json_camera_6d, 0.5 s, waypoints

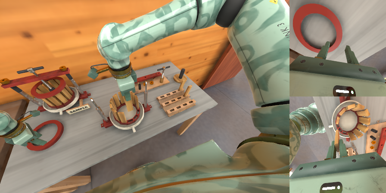R -73 -1 407, 1 63 78, -41 -71 58, 11. L -539 220 499, 0 63 77, 81 45 -37, 50. Base. Camera 1389, 0 -63 -78
{"right": {"position": [-0.073, -0.001, 0.407], "rotation": [-0.912, 0.324, -0.250, -0.409, -0.707, 0.577], "gripper": 0.011}, "left": {"position": [-0.539, 0.220, 0.499], "rotation": [0.584, -0.626, 0.516, 0.812, 0.455, -0.367], "gripper": 0.050}, "base": [0.000, 0.000, 0.000]}

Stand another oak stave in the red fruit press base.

{"right": {"position": [-0.084, 0.059, 0.475], "rotation": [-0.912, 0.319, -0.256, -0.409, -0.711, 0.572], "gripper": 0.000}, "left": {"position": [-0.538, 0.220, 0.499], "rotation": [0.584, -0.626, 0.516, 0.812, 0.455, -0.367], "gripper": 0.050}, "base": [0.000, 0.000, 0.000]}
